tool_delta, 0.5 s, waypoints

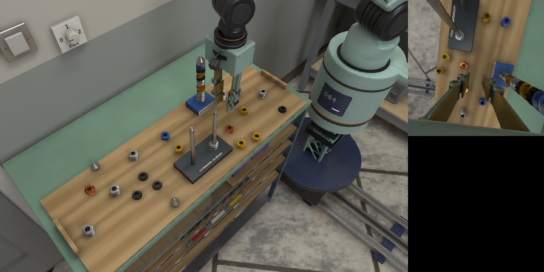R 72 762 719, -1 100 -2, -71 1 70, 42. Camera 858, 0 80 60, 100 0 0

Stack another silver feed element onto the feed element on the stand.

R433565524499498497500
